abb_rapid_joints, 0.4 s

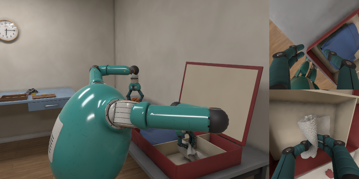R joints 93 66 -75 131 64 -82 89, 447 -154 110, 36 0 -93, 93 0 36, 5, tips 0 -10 142, 12 12 145, -12 12 146. L joints 110 108 -77 127 -74 90 2, 368 364 247, 7 5 -100, 75 -66 2, 54, tips 0 36 146, 12 -35 147, -12 -35 146. Torso joints 437. Base. Camera -228 -946 608, 40 90 -18, 91 -41 0
T_ROB_R: MoveAbsJ [92.7,66.3,-75.0,131.3,64.3,-81.8,88.6], vmax, fine, tool0;
T_ROB_R: g_MoveTo 5.0;
T_ROB_R: Set_thumb [0.0,-10.1,142.3];
T_ROB_R: Set_index [11.5,11.8,145.4];
T_ROB_R: Set_middle [-11.5,12.2,145.7];
T_ROB_L: MoveAbsJ [110.2,108.0,-77.2,127.1,-73.6,90.0,2.5], vmax, fine, tool0;
T_ROB_L: g_MoveTo 54.1;
T_ROB_L: Set_thumb [0.0,36.2,145.6];
T_ROB_L: Set_index [11.5,-34.9,146.7];
T_ROB_L: Set_middle [-11.5,-35.0,146.4];
Set_torso [437.4];
Set_base [0.0,0.0,0.0];

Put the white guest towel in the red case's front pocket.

T_ROB_R: MoveAbsJ [88.1,65.1,-79.1,136.9,55.9,-82.0,95.5], vmax, fine, tool0;
T_ROB_R: g_MoveTo 0.0;
T_ROB_R: Set_thumb [0.0,8.5,132.1];
T_ROB_R: Set_index [11.5,-5.6,137.6];
T_ROB_R: Set_middle [-11.5,-5.6,137.1];
T_ROB_L: MoveAbsJ [110.1,107.9,-77.3,127.1,-73.7,89.9,2.5], vmax, fine, tool0;
T_ROB_L: g_MoveTo 54.3;
T_ROB_L: Set_thumb [0.0,36.1,145.6];
T_ROB_L: Set_index [11.5,-34.9,146.8];
T_ROB_L: Set_middle [-11.5,-34.8,146.4];
Set_base [0.1,-0.1,0.0];
